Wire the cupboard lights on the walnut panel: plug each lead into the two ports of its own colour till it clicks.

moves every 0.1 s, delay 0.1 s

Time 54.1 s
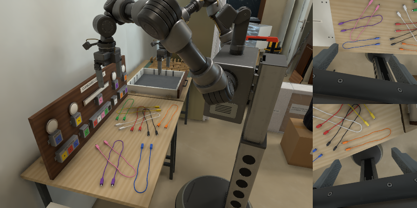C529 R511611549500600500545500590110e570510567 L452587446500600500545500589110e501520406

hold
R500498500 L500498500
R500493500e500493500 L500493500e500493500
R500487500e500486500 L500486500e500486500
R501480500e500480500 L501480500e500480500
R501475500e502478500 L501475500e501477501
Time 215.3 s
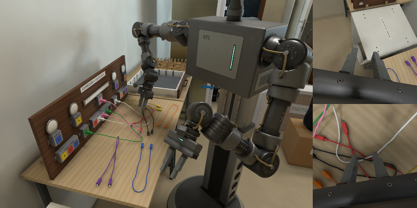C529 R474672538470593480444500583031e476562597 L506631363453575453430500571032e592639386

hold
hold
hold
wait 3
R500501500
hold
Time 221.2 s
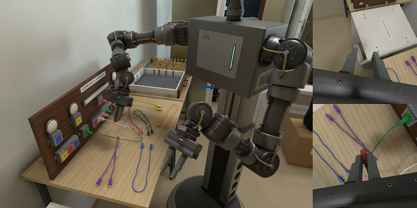C529 R448648463475590465419500559012e445568547 L507631363453575453430500571032e592639386

R480506438500506500500
R479507441499510501500e500504439
R477508449499515501500
R477510466499523502500
R477512483499530502500
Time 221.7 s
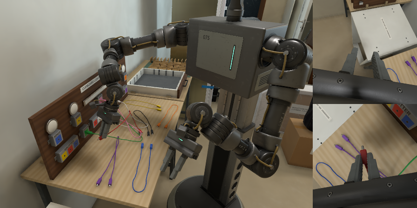C529 R436652434468590470432500573012e443571515 L506631363453575453430500571032e592639386

R478513494498534502500
R478513498499535502500
R478514498500535502500
R477512496499535503500e521527464
R476514498500534503500e525535468
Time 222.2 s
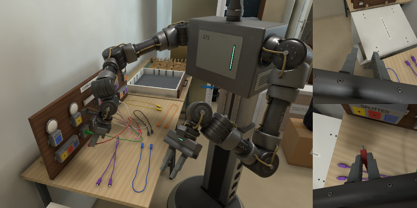C529 R424658431454588493485500599012e448577495 L506631363453575453430500571032e592639386

R476518502501531502500e526529469
R471519506500524501500e520517476
R468520507500515501500e512511487
R470517508500507501500e506509496
R478512506
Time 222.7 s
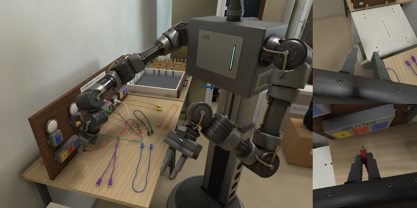C529 R410667432454588513527500596012e459589481 L506631363453575453430500571032e592639386

R487505505
R495502503500500501500
hold
hold
hold
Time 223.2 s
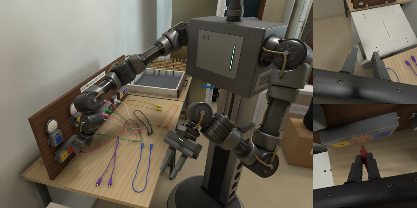C529 R406670434453587514528500596012e459590481 L506631363453575453430500571032e592639386

R497500501
R494501501
R492500502
R490499503
R488499503
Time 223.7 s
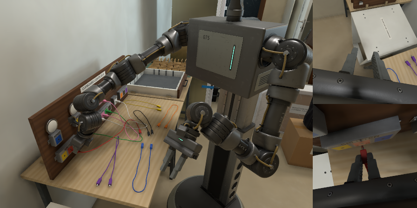C529 R404670434453587514528500596012e459590481 L506631363453575453430500571032e592639386

R488500503
R485500504
R483500504
R484500504
hold
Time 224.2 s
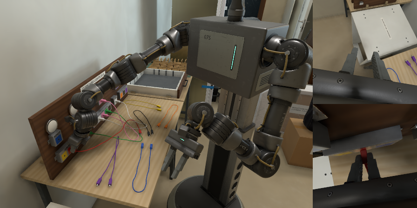C529 R401670435455588513527499596012e460588479 L507631363453574453430500571032e592639386

hold
R492501502
R496501501
R499501500
R501501500
R501501500
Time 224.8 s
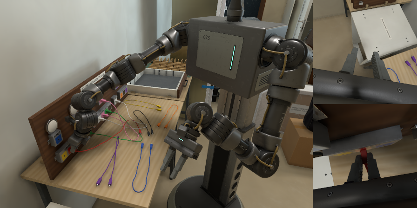C529 R401670435454588513527500596012e459589480 L506631363453575453430500571032e592639386

R501501499500500500500
L501500500
hold
hold
R500500500500500500500 L500500499
hold
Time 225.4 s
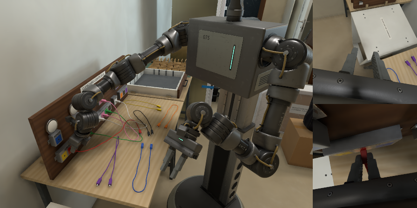C529 R401670435453587514528500596012e459589480 L506631363453575453430500571032e592639386

hold
hold
R500500499500500500520
hold
hold
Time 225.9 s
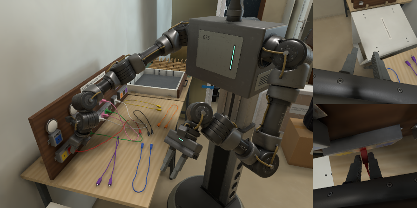C529 R401670435453587514527500596023e459589480 L507631363453575453430500571032e592639386

hold
R503498501
R511495499499499499500
R521490495499497498500
R534483492500494497500
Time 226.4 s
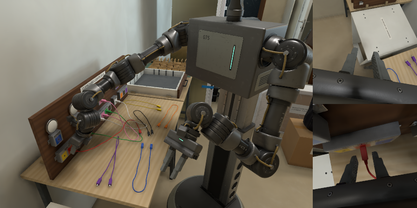C529 R404668434453588512527501596032e459589482 L507631363453575453430500571032e592639386

R541479493500489497500
R541478497500479498500 L500500500
R536482502500471498500e483497535
R530487507500467498500e479487539
R528491510501464498500e478482542 L500499501
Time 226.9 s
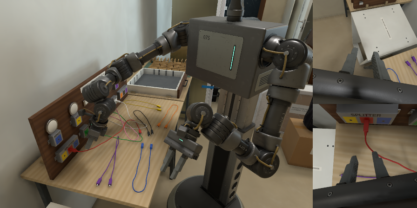C529 R422658432454589496493501600032e454591492 L507631363453575453430500571032e592639386

R527493510501463498500e483487543
R527493510501463499500
R526493512501463499500
R527494519501465499500
R526496530500469499500
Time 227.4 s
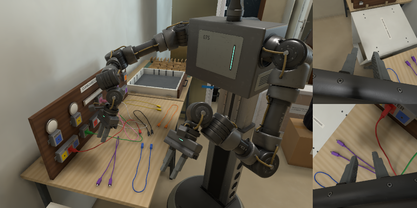C529 R436655437466590472435499576032e447585514 L507631363453575453430500571032e592639386

R527499542500472499500
R527501550500475499500
R526502553500477499500
R526502554501478499500
R525502554501479499500
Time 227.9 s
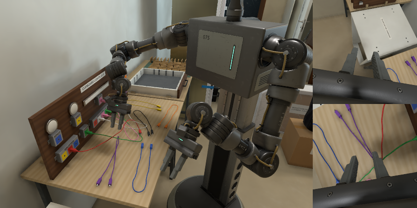C529 R450654460483590460408500539032e448584544 L506631363453575453430500571032e592639386

R526503554500479499500
R526503554500479500500
R525503553500479500500
R524508551501479500497
R523518544501481499500
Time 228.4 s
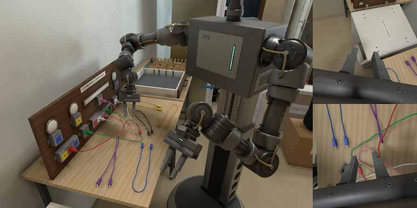C529 R463656487498591458400500503032e459577574 L507631363453575453430500571032e592639386

R520528537500484499493
R516535527500488500500
R512536520500491500500
R509529512500494500500
R505519508500496500500
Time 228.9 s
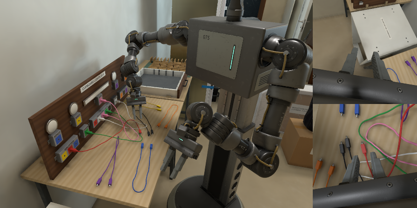C529 R473671502509591459402500479025e466575584 L507631363453575453430500571032e592639386

R503509504
R501503501500500500497
R501500500500500500497
hold
hold
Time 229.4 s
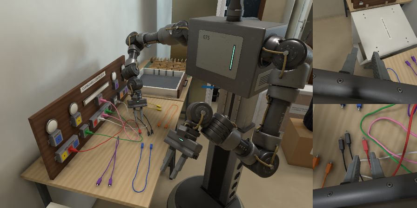C529 R474675504510591459403500477022e467577584 L507631363453575453430500571032e592639386

hold
Le502498494
Le507494481
Le510488469
Le510485465
Le507482465
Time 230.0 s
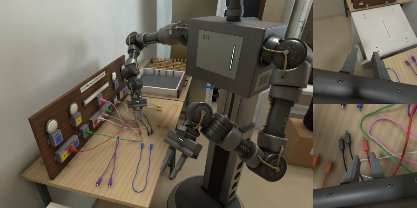C529 R474675504510591459403500477022e467577584 L506631363453575453430500571032e594636379

Le504481467
Le502479468
Le499477469
Le497476471
Le494475473
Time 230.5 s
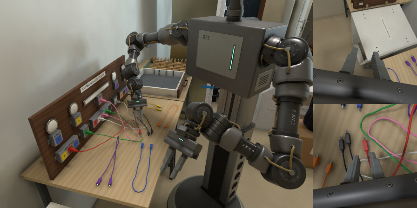C529 R474675504510591459403500477022e467577584 L507631363453574453430500571032e595626362

Le492474475
Le490473477
Le488472479
Le486471481
R500500500 Le484471483
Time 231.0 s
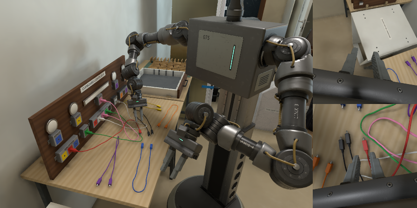C529 R474675504510591459403500477022e467577584 L507631363453574453430500571032e591612349

Le482470485
Le481470487
Le479468489
L500500501e477468492
L502499499e484473493
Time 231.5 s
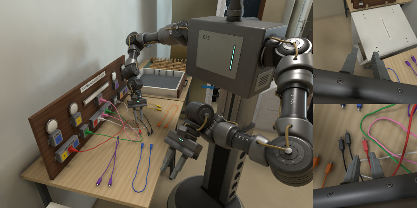C529 R474675504510591459403500477022e467577584 L507631363453574453430500571032e582597342

L509497495499500501500e502485492
L519495488497499503500e525495488
L531492479495499506500
L540489471493499507500
L546486467491498508500
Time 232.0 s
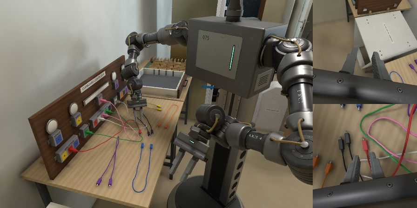C529 R473675504510591459403500477022e467577584 L515629356449569449429500570032e587588336

R500500500 L545487469491499508500
L536490478495500506500e556464488
L525494487498501503500
L519496490498501502500
L517497490498501502500
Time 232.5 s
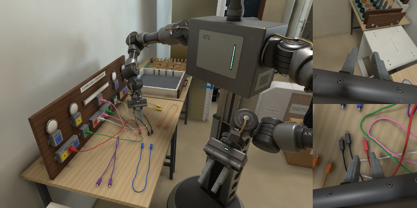C529 R474675504510591459403500477022e467577584 L533623344443557442429500570032e615571326

L518496490498501502500e536490503
L522496490498503502500e542490507
L534497489501511498500e567484515
L546499491505519493500
L550501496507524489500
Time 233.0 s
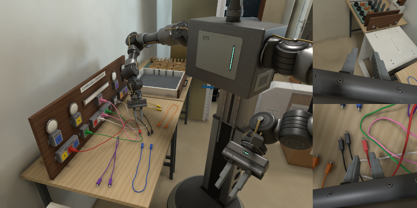C529 R473675503510591459403500477022e467577585 L545621338437556447436500577032e638565328

L547502501508526488500
L544503502508528486500
L542503502506528485500
L542502501505528484500
L543502501503528484500
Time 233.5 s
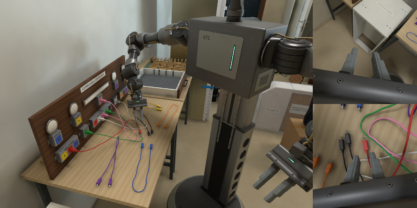C529 R474675504510591459403500477022e467577584 L569622337436576485478501597032e673555345

L542502501502528484500
L542502501500528484500
L541502500498528484500
L539502501496527485500
L536502501496526486500
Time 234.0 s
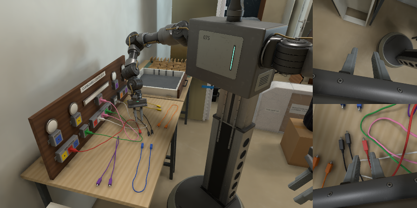C529 R474675503510591459403500477022e467577584 L591623337459590511526500597032e678553349

L532502500495523488500
L524502500496518491500
L515501500497511494500
L507501500498506497500
hold
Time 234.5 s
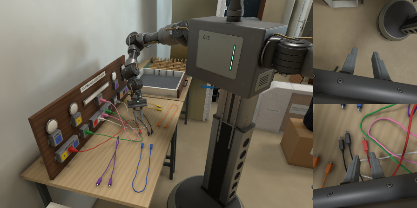C529 R474675504510591459403500477022e467577584 L605623337477596515553500585032e676552348

hold
hold
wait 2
L499500499
hold
hold
